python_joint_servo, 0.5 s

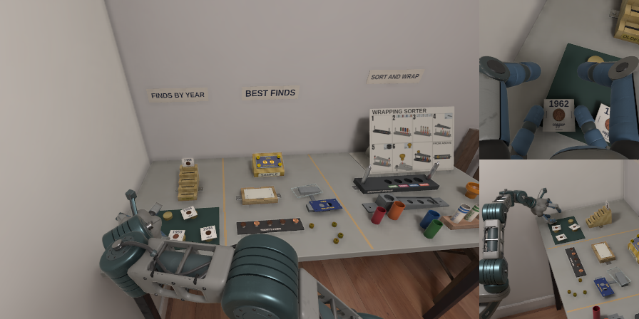R joints -20 -84 39 71 42 30 153, 274 660 864, 46 56 -69, 24 -82 -51, 68, tips 0 -44 157, 44 0 157, 0 43 157, -44 0 158. Torso joints 406. Base. Camera 19 204 1398, 75 38 -55, 45 -89 0
arm.servo_j([-0.352, -1.463, 0.679, 1.233, 0.734, 0.525, 2.669])
arm.gripper.move(0.068)
arm.move_thumb(0.000, -0.044, 0.157)
arm.move_index(0.044, 0.000, 0.157)
arm.move_middle(0.000, 0.043, 0.157)
arm.move_ring(-0.044, 0.000, 0.158)
torso.move(0.406)
base.move(0.000, 0.000, 0.000)

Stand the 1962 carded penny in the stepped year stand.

arm.servo_j([-0.339, -1.473, 0.701, 1.247, 0.718, 0.497, 2.696])
arm.gripper.move(0.056)
arm.move_thumb(0.000, -0.037, 0.157)
arm.move_index(0.037, 0.000, 0.157)
arm.move_middle(0.000, 0.037, 0.158)
arm.move_ring(-0.037, 0.000, 0.158)
